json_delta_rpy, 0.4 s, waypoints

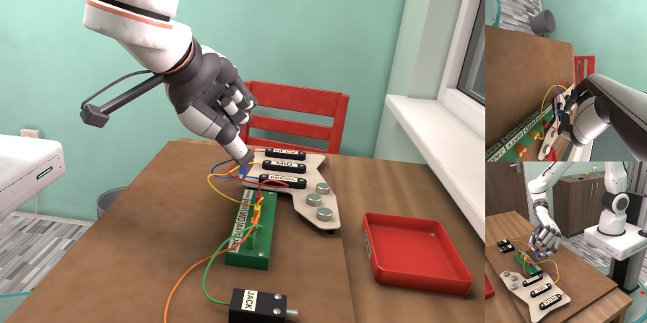R 578 52 863, 66 14 -74, -34 93 -14, 0, tips 25 52 155, 26 80 157, 9 64 89, -14 61 79, -32 59 72. Base. Camera 645 -515 1106, -12 91 -40, 99 15 6

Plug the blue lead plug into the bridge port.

{"arm": {"position": {"x": 18.1, "y": 6.7, "z": -2.9}, "rotation": {"roll": 6.5, "pitch": -7.3, "yaw": -14.1}, "thumb": {"thumb_x": 1.0, "thumb_y": 9.6, "thumb_z": -4.3}, "index": {"index_x": 1.3, "index_y": -9.6, "index_z": -5.4}, "middle": {"middle_x": 0.0, "middle_y": -1.0, "middle_z": 1.3}, "ring": {"ring_x": -0.5, "ring_y": -0.4, "ring_z": 0.3}, "little": {"little_x": 0.5, "little_y": 0.0, "little_z": -0.1}}, "base": {"forward": -0.4, "left": 0.0, "turn_left": 0.0}}
